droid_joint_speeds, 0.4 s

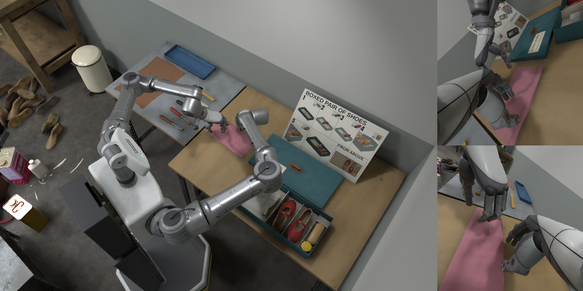R joints 90 32 -85 85 103 -42 -10, 682 80 80, -3 0 -100, 24 97 0, 42, tips 14 22 134, 25 80 135, 6 80 135, -11 80 131. L joints 61 64 -54 116 -118 66 -143, 570 155 81, 3 4 -100, -88 48 -1, 42, tips 14 -22 134, 25 -80 135, 7 -80 135, -12 -80 131. Torso joints 629. Base. Camera -7 -678 1493, 31 45 -84, 78 -63 -4

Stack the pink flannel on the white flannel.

[-0.09, -0.50, 0.49, -0.80, 0.47, -0.89, -1.42, 0.60, 0.000, 0.000, 0.000, 0.000, 0.000, 0.000, 0.000, 0.000, 0.000, 0.000, 0.000, 0.000, 0.11, -0.21, -0.10, -0.21, 0.30, -0.17, -0.72, 0.60, 0.000, 0.000, 0.000, 0.000, 0.000, 0.000, 0.000, 0.000, 0.000, 0.000, 0.000, 0.000, 0.000, 0.000, 0.000, 0.000]
